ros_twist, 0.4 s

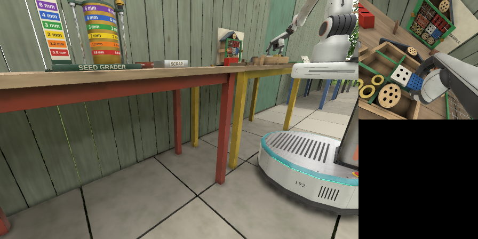R 474 -442 887, 1 0 -100, 100 -9 1, 52, tips 22 29 177, 33 103 178, 9 103 178, -15 61 79, -31 59 72. Base. Camera -35 1263 807, 69 -64 -33, -68 -73 -2

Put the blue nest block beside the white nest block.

twist: {linear: {x: 0.000, y: 0.000, z: 0.001}, angular: {x: 0.00, y: 0.00, z: 0.00}}
gripper: {position: 0.040}
thumb: {thumb_x: -0.002, thumb_y: -0.078, thumb_z: 0.018}
index: {index_x: 0.004, index_y: 0.039, index_z: 0.009}
middle: {middle_x: 0.001, middle_y: 0.038, middle_z: 0.011}
ring: {ring_x: 0.000, ring_y: 0.000, ring_z: 0.000}
little: {little_x: 0.000, little_y: 0.000, little_z: 0.000}
cmd_vel: {linear: {x: 0.000, y: 0.000}, angular: {z: 0.000}}
